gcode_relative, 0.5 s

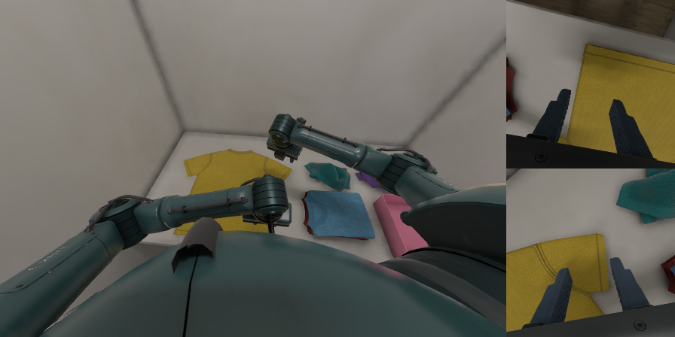R 514 -251 911, 29 -30 -91, -72 -70 0, 45. L 286 -100 909, 17 -6 -98, 35 94 0, 45. Base. Head -14 50. Camera 104 -19 1382, 62 -16 -77, -24 -97 0

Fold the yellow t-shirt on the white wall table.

T1 G91 G1 X0.0 Y0.0 Z-25.4
T2 G91 G1 X0.0 Y0.0 Z-25.6
